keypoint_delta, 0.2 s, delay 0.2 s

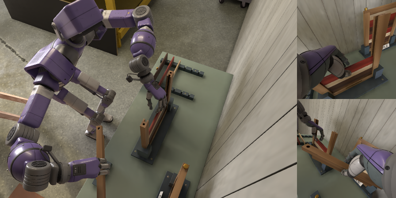R -182 790 209, 23 94 25, 96 -26 8, 18, tips 16 29 125, 22 62 126, 4 62 125, -13 64 121. L 23 868 491, -9 93 -36, -87 10 48, 18, tips 14 -30 125, 21 -65 126, 3 -63 126, -13 -65 122. Base. Camera 1818, 0 85 53, 100 0 0

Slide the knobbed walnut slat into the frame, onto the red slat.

R500500500514495502485503499t500514496i500493498m500494498r500500500 L453503582497501503506501500t500500500i500501499m501500500r500500500
